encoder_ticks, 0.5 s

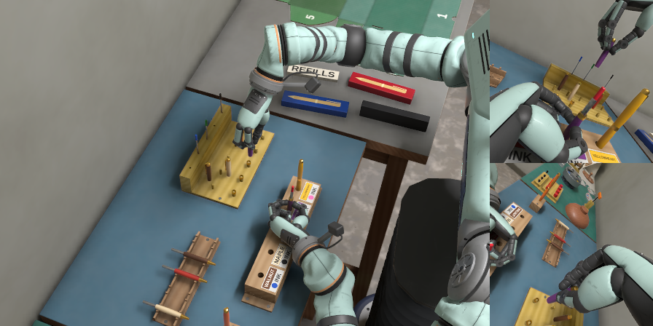R joints 74 35 -31 102 107 -108 38, 507 -23 1026, 1 -1 -100, 43 90 -1, 2, tips 13 33 104, 17 45 105, 3 49 105. L joints 32 53 -50 131 3 -30 144, 418 21 915, 5 -97 -23, -100 -5 1, 0, tips 15 -29 90, 16 -47 92, 5 -37 54. Torso joints 203. Base. Camera 319 777 1999, 15 -60 -78, -97 -24 0
2894,2445,1692,3207,3263,823,2480,2,13,33,104,17,45,105,3,49,105,2410,2652,1475,3539,2086,1701,3692,0,15,-29,90,16,-47,92,5,-37,54,203,0,0,2048

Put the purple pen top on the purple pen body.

3103,2464,1451,3400,3208,704,3289,0,12,39,102,18,43,104,4,45,104,2410,2652,1474,3538,2086,1701,3692,0,16,-33,89,17,-43,90,5,-37,54,204,0,0,2048
